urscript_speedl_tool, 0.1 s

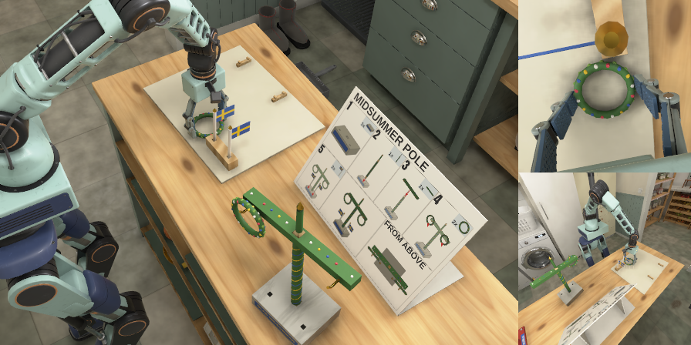R -132 1140 1062, -1 100 -1, -77 -1 -64, 89. Base. Camera 1168, 1 79 62, 100 -1 0

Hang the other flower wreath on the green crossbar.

speedl(in_tool([-0.025, 0.025, -0.116, 0.00, 0.00, 0.00]), a=5)
rq_move(101)
set_base([0.000, 0.000, 0.00])
